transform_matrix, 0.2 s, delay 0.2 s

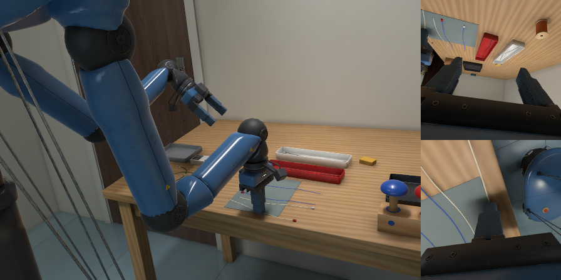R 454 -250 14, 0 0 -100, -100 4 0, 0. L 655 20 191, 19 -68 -71, 97 25 2, 94. Camera -344 -780 597, 71 60 -36, 60 -79 -12
right matrix: -0.038 -0.999 0.001 0.454 -0.999 0.038 0.000 -0.250 0.000 -0.001 -1.000 0.014; gripper: 0.000
left matrix: -0.165 0.967 0.193 0.655 0.690 0.253 -0.678 0.020 -0.704 0.021 -0.709 0.191; gripper: 0.094

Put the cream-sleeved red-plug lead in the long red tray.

right matrix: -0.038 -0.997 0.061 0.455 -0.999 0.038 -0.004 -0.249 0.002 -0.062 -0.998 0.037
left matrix: -0.165 0.967 0.192 0.655 0.690 0.253 -0.678 0.020 -0.704 0.020 -0.710 0.190
